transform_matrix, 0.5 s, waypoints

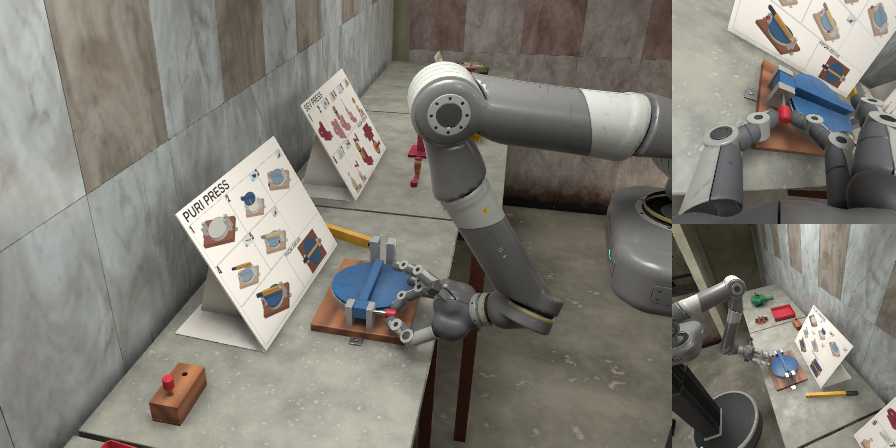R 511 -7 57, 89 -22 -40, 0 -88 48, 11, tips 0 -18 174, 30 95 176, 0 17 177, -30 95 176. Base. Camera 284 984 784, 30 -84 -46, -94 -33 -1
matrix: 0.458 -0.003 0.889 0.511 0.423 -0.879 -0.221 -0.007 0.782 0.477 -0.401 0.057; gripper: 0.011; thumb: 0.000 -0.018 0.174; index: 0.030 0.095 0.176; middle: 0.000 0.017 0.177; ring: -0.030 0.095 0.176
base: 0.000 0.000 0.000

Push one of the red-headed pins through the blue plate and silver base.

matrix: 0.454 -0.002 0.891 0.539 0.423 -0.880 -0.218 -0.005 0.784 0.476 -0.399 0.057; gripper: 0.000; thumb: 0.000 0.007 0.163; index: 0.030 0.094 0.176; middle: 0.000 -0.023 0.155; ring: -0.030 0.094 0.176
